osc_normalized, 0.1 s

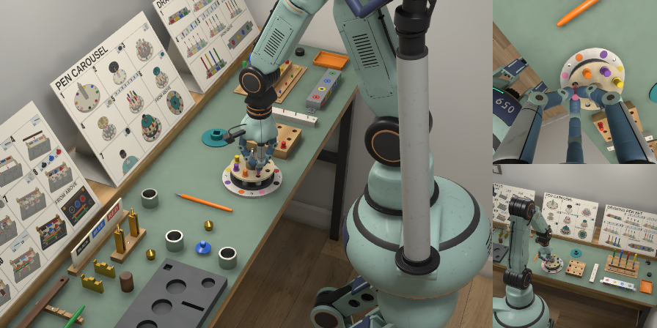R 292 -75 86, 0 0 -100, 36 -93 0, 7, tips 0 -10 146, 11 6 146, -10 6 146. Base. Camera -34 1311 1187, 20 -77 -61, -97 -25 0

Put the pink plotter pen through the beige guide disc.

[0.001, -0.001, -0.013, 0.000, 0.000, 0.000, 1.00, 0.000, 0.000, 0.000, 0.000, 0.000, 0.000, 0.000, 0.000, 0.000, 0.000, 0.000, 0.000]
